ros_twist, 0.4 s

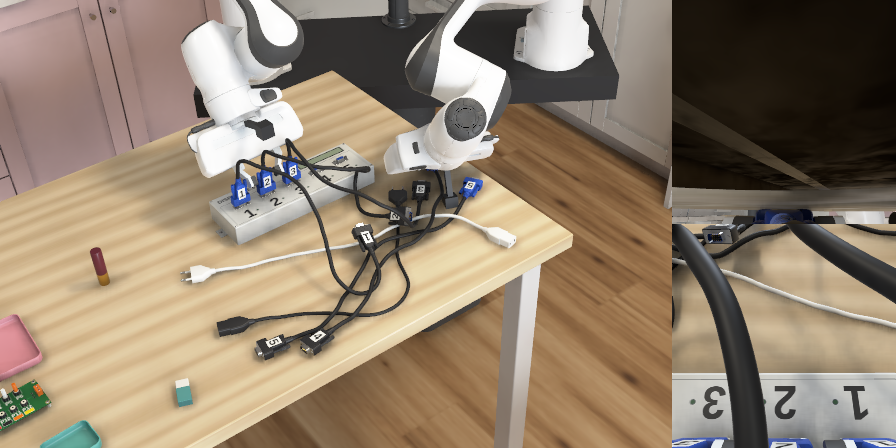R 692 -269 883, 52 38 -77, 58 -82 -2, 40. L 582 40 817, -64 -14 -75, 22 -98 0, 30. Camera 2045 -56 1852, -78 -5 -63, -2 100 -6

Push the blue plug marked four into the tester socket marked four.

right_twist: {linear: {x: -0.010, y: -0.008, z: 0.007}, angular: {x: 0.00, y: 0.00, z: 0.00}}
right_gripper: {position: 0.039}
left_twist: {linear: {x: -0.003, y: -0.003, z: 0.014}, angular: {x: 0.00, y: 0.00, z: 0.00}}
left_gripper: {position: 0.000}
